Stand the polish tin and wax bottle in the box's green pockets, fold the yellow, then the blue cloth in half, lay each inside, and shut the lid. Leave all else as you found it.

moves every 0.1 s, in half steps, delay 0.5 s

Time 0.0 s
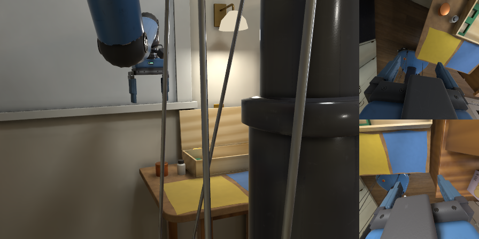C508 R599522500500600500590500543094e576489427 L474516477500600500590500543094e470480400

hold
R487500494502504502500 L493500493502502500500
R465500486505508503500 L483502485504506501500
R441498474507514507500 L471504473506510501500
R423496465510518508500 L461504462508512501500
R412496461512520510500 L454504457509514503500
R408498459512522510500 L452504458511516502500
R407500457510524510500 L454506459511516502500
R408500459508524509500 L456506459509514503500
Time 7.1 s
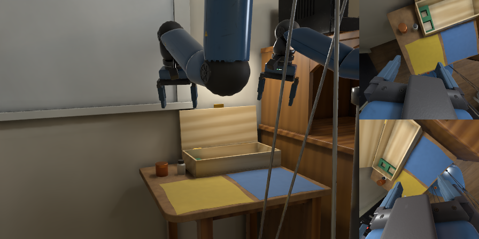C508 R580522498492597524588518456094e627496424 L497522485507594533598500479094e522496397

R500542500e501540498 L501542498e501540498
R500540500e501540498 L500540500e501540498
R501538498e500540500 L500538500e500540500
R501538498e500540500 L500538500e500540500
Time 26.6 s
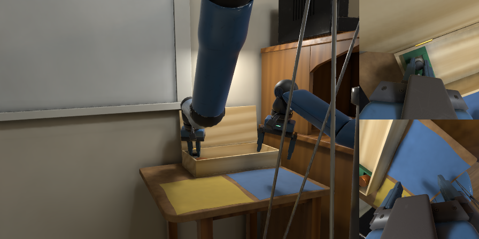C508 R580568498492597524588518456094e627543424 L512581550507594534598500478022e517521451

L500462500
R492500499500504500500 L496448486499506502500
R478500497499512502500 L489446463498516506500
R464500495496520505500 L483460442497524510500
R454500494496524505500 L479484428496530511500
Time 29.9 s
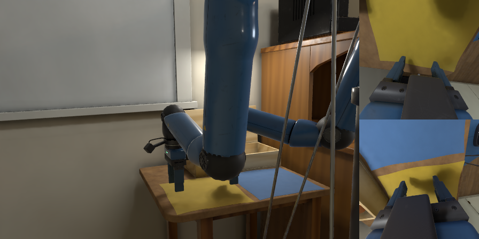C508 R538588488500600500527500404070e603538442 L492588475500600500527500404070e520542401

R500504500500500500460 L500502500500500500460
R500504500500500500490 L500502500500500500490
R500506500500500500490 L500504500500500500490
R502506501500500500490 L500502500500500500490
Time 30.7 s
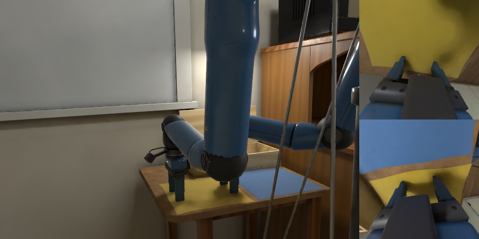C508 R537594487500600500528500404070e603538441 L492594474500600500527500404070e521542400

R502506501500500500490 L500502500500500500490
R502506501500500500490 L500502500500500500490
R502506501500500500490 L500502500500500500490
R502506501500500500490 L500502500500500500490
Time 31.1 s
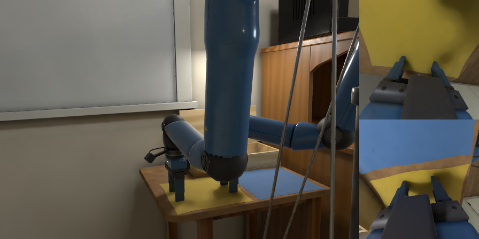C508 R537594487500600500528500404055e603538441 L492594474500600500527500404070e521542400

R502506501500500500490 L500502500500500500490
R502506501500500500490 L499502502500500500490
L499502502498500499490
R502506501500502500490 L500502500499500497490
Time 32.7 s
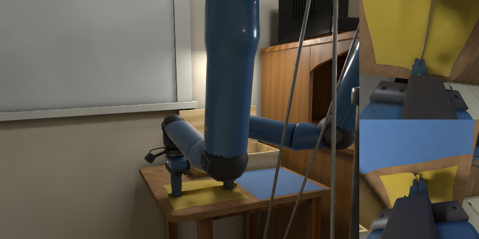C508 R537594487500600501528501404005e603538441 L492594474500600500528500404002e521542400

R500436506514500502500 L499436504513500504500
R499428510519500506500 L497428510519500506500
R497422516523500507500 L495422515523500507500
R495420517525500506500 L494420519525500508500
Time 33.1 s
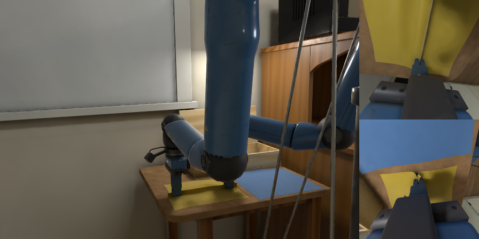C508 R537593487499600501528501404002e603538441 L492593474500600501528501404002e521543400

R494424519525500506500 L494424519525500508500
R495438515522500505500 L493440515519500506500
R497456510514500502500 L497458510513500504500
R500478506508500502500 L498478506508500502500
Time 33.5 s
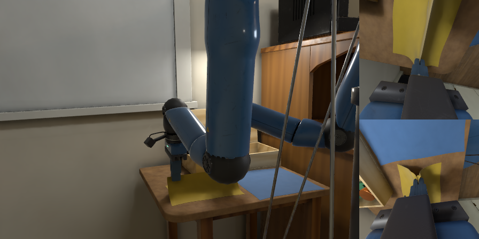C508 R537579489496599512527513405002e605539439 L492579476497599512527513405002e522543397

hold
hold
L500500500
hold
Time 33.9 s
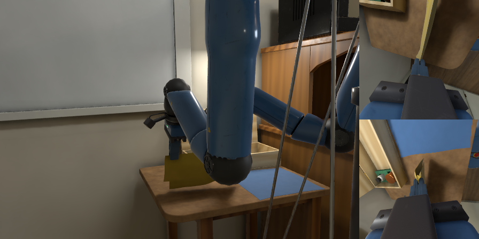C508 R536562492491595530526531409002e604539438 L491562480491595529526531408002e522543396

hold
hold
R500500500
hold
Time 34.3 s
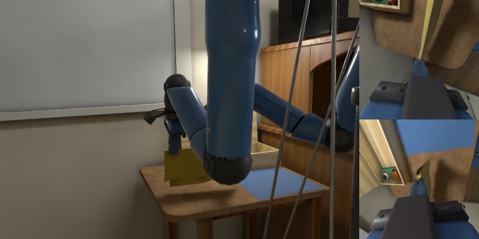C508 R536560493490594533526534410002e604539438 L491560480491594532526534410002e522543396

hold
hold
hold
hold
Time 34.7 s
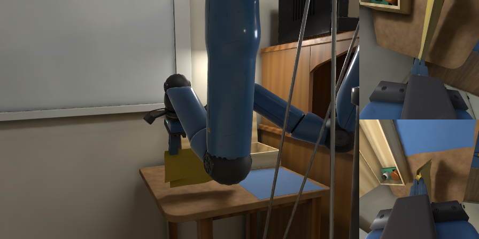C508 R536560493490594533526534410002e604539438 L491559480491594532526534410002e522543396

hold
hold
hold
hold
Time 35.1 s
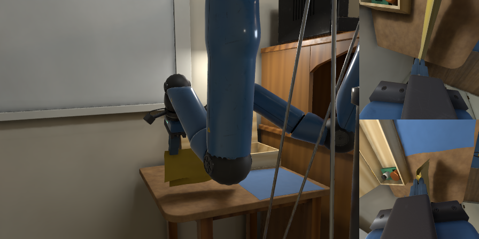C508 R536560493490594533526534410002e604539438 L491560480491594532526534410002e522543396

hold
R518494516502500501500 L516494516502500501500
R537486537504500501500 L537486535504500501500
R556480554506500502500 L555480553506498502500
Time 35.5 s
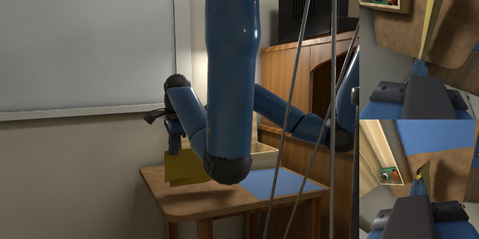C508 R536560493490594533526534410002e604539438 L491560480491594532526534410002e522543396

R569478566508500501500 L567476565508498502500
R574476572508500501500 L574474570508500502500
R574474572508500501500 L574474570508500502500
R574474572508500501500 L574474570508500501500
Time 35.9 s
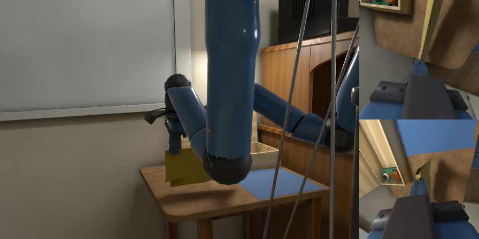C508 R537559494490594533526535410002e605539438 L492559482491594533526534410002e522543397

R573476574508500501500 L572476571508498501500
R567480580508500502500 L568480578508498502500
R559484586508500502500 L559484586508500502500
R546494594506500500500 L546492594508500502500
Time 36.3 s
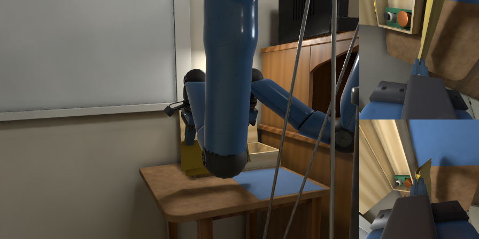C508 R551555508488592538526539412002e610540440 L506554495488592537526539412002e522542406

R531504600506500500500 L529502600
R516512602 L515510604504500499500
R507516603504500501500 L507516605504500499500
R503516604504500501500 L503518604504498501500
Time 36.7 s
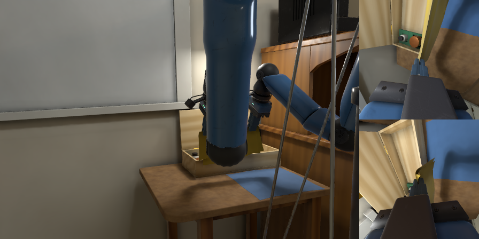C508 R567549525486590542526545414002e613540444 L522549511487590542526544414002e525539419

R503518602504500501500 L503518602504498501500
R504524594 L502522593504500501500
R502530578504500501500 L500528580504500501500
R501542549 L499542550
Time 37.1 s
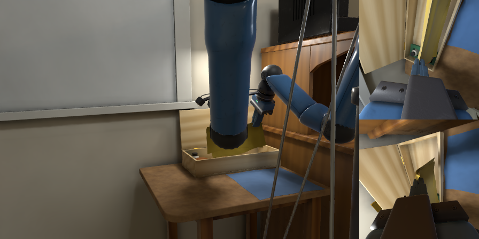C508 R575550547486588545526547416002e612536456 L530550533486588545526547416002e529532435

R501556515501500498500 L499554516500500500500
R504560487495500496500 L504558489494500498500
R508556467489500496500 L508556469489500496500
R513552454483500495500 L510554455483500495500
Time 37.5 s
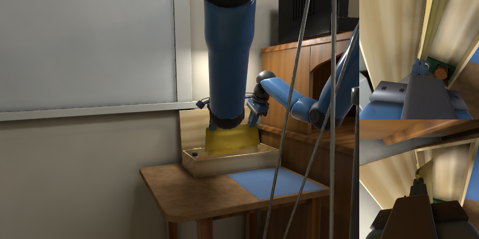C508 R576555570485587546526549417002e610529471 L531555555485587546526549417002e530522451

R514550448479500493500 L514550450479500493500
R514548448477500493500 L514548448479500493500
R516546449477500493500 L514546448479500493500
R517546447479500493500 L514546448477500493500
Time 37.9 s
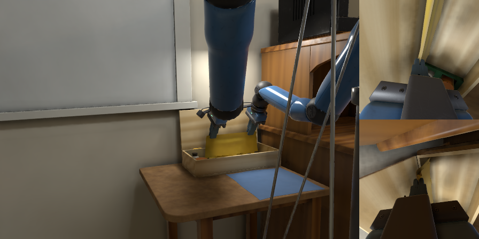C508 R577566575486588545526548416002e610527473 L532566561486588545526547416002e531518455

R516544449479500493500 L516544449477500493500
R514538456481500494500 L514538456481500494500
R510528468485500493500 L511528466487500496500
R506516481 L504516480492500498500
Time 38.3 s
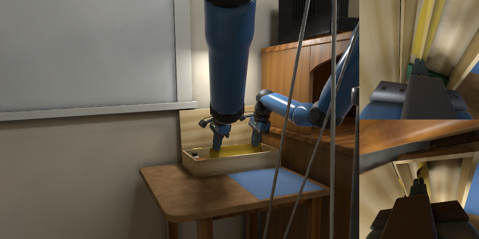C508 R580577565490594532528534410002e611529470 L535577551490594532528534410002e531520452

L500504494
hold
hold
R500498500500500500522 L500500500500500500522
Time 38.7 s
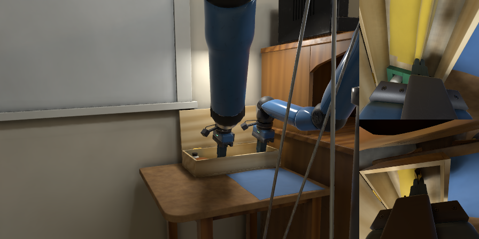C508 R584587554494598517530518406002e612531468 L539587540495598517529518406002e531521451

hold
R500500500
hold
L500498500
hold
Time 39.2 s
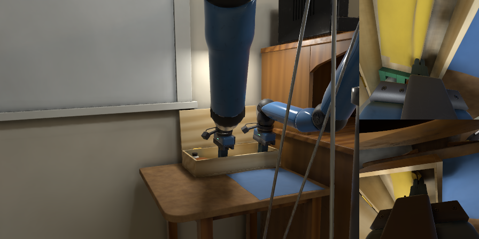C508 R584589551496599514530514406002e612531467 L539589537496599514529514405002e531522451

hold
hold
hold
hold
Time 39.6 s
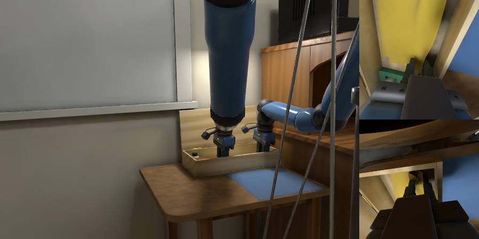C508 R584589551496599514530514406024e612531467 L539589537496599514529514405024e531522451

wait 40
R500496500 L500496500
R501478498 L501478498
R501456498502500501500 L501456498502500501500
R501432496504500501500 L501432496503500503500
R506420489504500501500 L504420489503500503500
R516434463504502501500 L516436463504500501500
R526458437 L528460440
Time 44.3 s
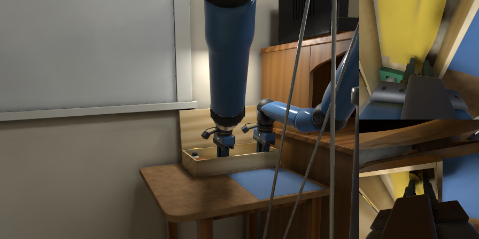C508 R584588551496599514530514406024e612531467 L539588537496599514529514405024e531522451

R534480420502502501500 L535480423502502501500
R538494413502502501500 L537494415
R539502410502502501500 L538502413502502501500
R539506412500502500540 L537506415500502500540
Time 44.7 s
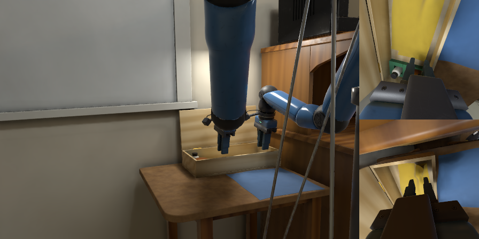C508 R585573549495598517530518406024e613532466 L540573535495599516529517406024e531524448

R536520413494502498540 L535520417494502500540
R532538420489502496540 L531538422488502498540
R524556438481502494539 L524558438481500494540
R516568457477500493500 L516568457477500493538
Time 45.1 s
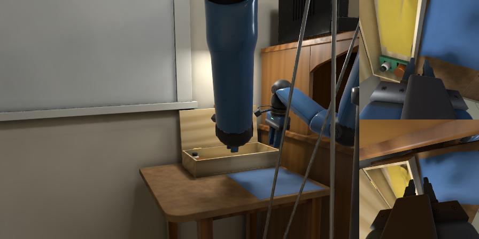C508 R593569531495598519528520406024e618539451 L548569518495598519528519406024e533532434

R508558473479500493500 L508558475481500494500
R505540485484500497500 L504538487487500496500
R502520492 L502518492492500498500
R501504496 L501504496
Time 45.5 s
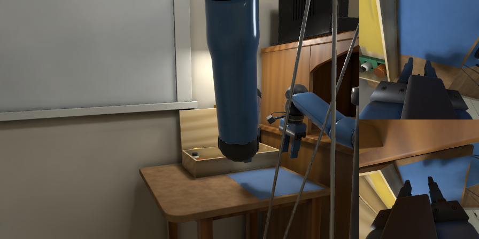C508 R600575513496599514527514405053e624542433 L555575500496599514527514405039e533538421

hold
hold
hold
hold
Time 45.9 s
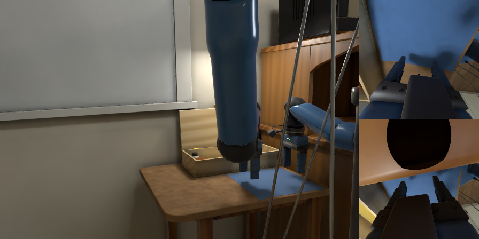C508 R602587508500600500527500404070e624542432 L557586495500600500527501404070e532538419

R500512500 L500512500
R499524497 L501524498
R499526496 L501526496
R501524498 L501524498
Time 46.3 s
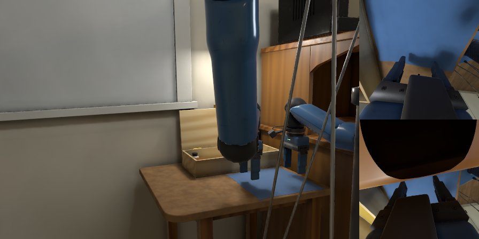C508 R602587507500600500527500404070e624542432 L557586495500600500527500404070e532538420

R500520500 L500522500
R500518500 L500518500
R500510500 L500510500
R500504500500500500460 L500502500500500500460
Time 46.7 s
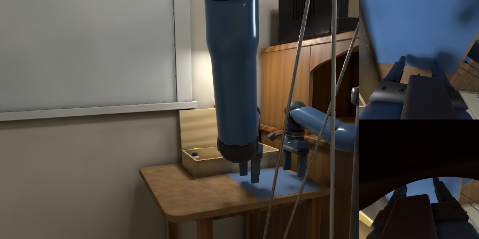C508 R602590507500600500527500404070e624543431 L557590495500600500527500404070e532538419

R500504500500500500490 L500502500500500500490
R500506500500500500490 L500504500500500500490
R500506500500500500490 L500504500500500500490
R500506500500500500490 L500504500500500500490
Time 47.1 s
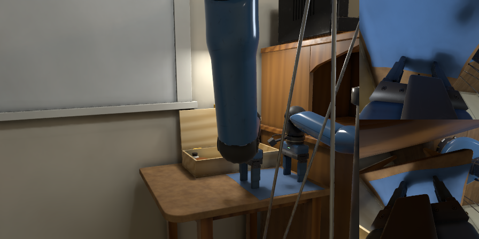C508 R602594507500600500527500404070e625543431 L557594495500600500527500404070e532539419

R500506500500500500490 L500504500498500499490
R501506498500500500490 L500504500500500500490
R500506500500500500490 L500504500500500500490
R500506500500500500490 L500504500500500500490
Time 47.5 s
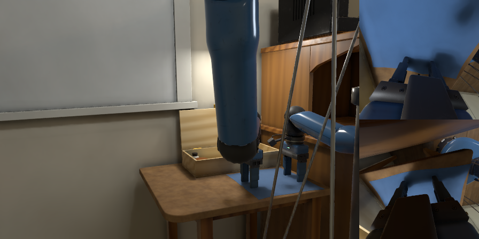C508 R602594507500600500527500404060e625542431 L557594495500600501527501404060e532538419

R500506500500500500490 L500504500500500500490
R501506498500500500490
R501506498500500500490 L500504500500500500490
R500506500500500500490 L500504500498500499490
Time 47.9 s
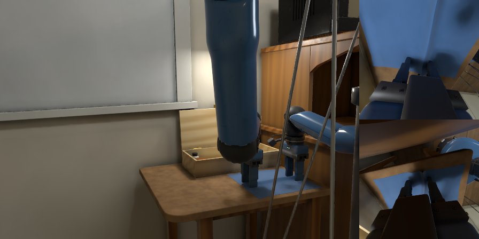C508 R602594507500600500527500404043e625543431 L557594495500600500527501404044e532538419

R501506498500500500490 L500504500500500500490
R501506498500500500490 L500504500500500500490
R500506500500500500490 L500504500500500500492
R499506502500500500490 L500504500500500500492
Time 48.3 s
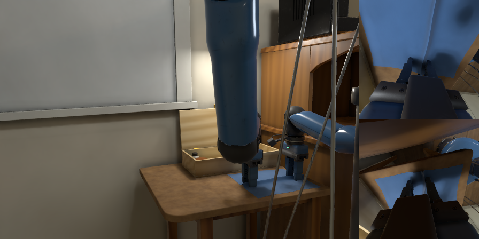C508 R602594507500600501527500404037e625543431 L557594495500600500527500404028e532538419

R500506500500500500490
R500506500500500500490 L499504502500500500495
hold
R499506502500500500491
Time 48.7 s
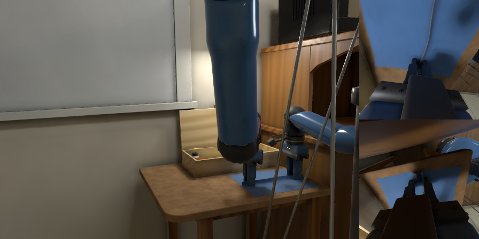C508 R602594507500600500527500404027e625543431 L557594495500600500527500404009e532538419

R499506502500500500491
R499506502500500500491
hold
R502506501500500500495
